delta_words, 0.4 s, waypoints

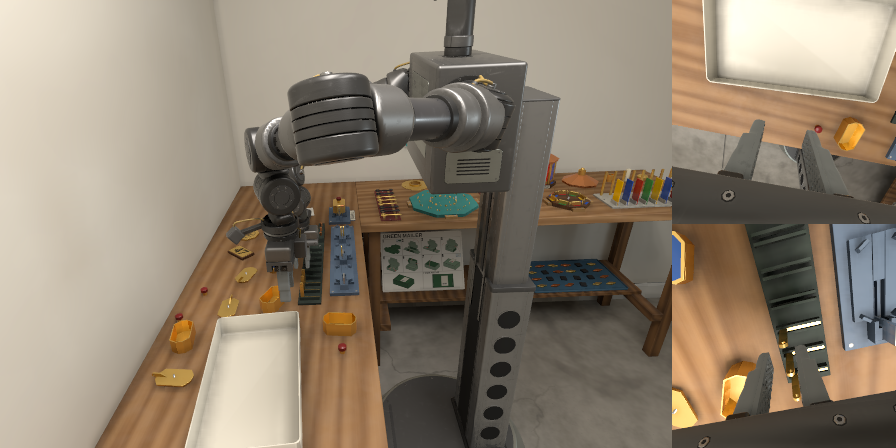R -133 670 1118, 0 100 0, 100 0 0, 24. L -118 478 705, -1 100 0, 1 0 100, 40. Base. Camera 762, -2 43 90, 100 4 0

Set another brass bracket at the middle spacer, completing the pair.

R right 1 down 24 away 1 tipaway 0 L right 0
